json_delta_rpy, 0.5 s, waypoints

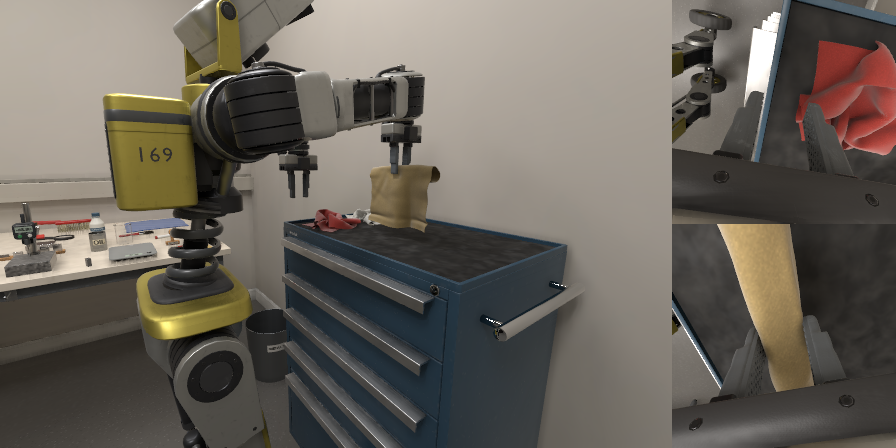R 541 25 586, 0 0 -100, 100 0 0, 32. L 351 273 506, 0 0 -100, 100 1 0, 35. Base. Camera -117 -626 614, 55 81 -20, 83 -56 0

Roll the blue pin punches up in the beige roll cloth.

{"right": {"position": {"x": -41.9, "y": -1.2, "z": -42.8}, "rotation": {"roll": 0.1, "pitch": 0.1, "yaw": 0.0}, "grip": 0.25}, "left": {"position": {"x": -0.3, "y": -0.2, "z": 0.2}}, "base": {"forward": 0.0, "left": 0.1, "turn_left": 0.0}}
